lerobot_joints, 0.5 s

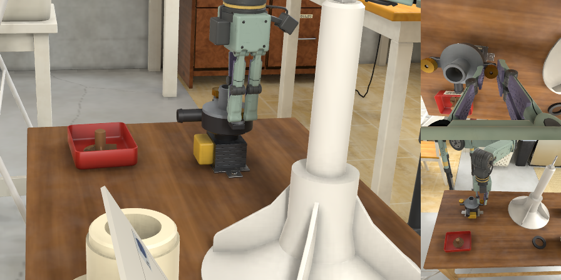R joints -59 100 79 102 78 98 141, 712 55 777, 0 0 -100, 11 99 0, 24. Torso joints 475. Camera 1212 950 1106, -42 -83 -35, -90 44 4
{"j1.pos": -58.8, "j2.pos": 100.1, "j3.pos": 79.0, "j4.pos": 102.2, "j5.pos": 77.5, "j6.pos": 98.4, "j7.pos": 141.0, "grip.pos": 20, "t1.pos": 474.7}

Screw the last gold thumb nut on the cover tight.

{"j1.pos": -58.8, "j2.pos": 100.0, "j3.pos": 79.0, "j4.pos": 102.2, "j5.pos": 77.5, "j6.pos": 98.5, "j7.pos": 141.5, "grip.pos": 28, "t1.pos": 474.6}
